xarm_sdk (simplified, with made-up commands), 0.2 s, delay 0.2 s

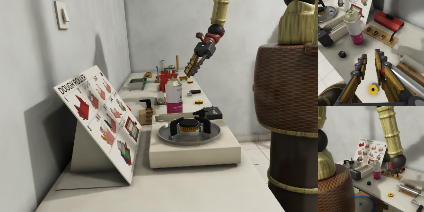R 488 26 171, 27 72 -64, 94 -35 0, 20. Base. Camera 58 1249 371, 43 -86 -27, -90 -43 -7
arm.set_servo_cartesian([487.7, 26.3, 171.2, -179.7, -50.2, 69.2])
arm.set_gripper_position(129)
base.move(0.0, 0.0, 0.0)

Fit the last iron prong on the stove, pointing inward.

arm.set_servo_cartesian([513.9, 47.5, 180.8, -179.5, -50.2, 63.1])
arm.set_gripper_position(148)
base.move(0.1, 0.1, 0.0)
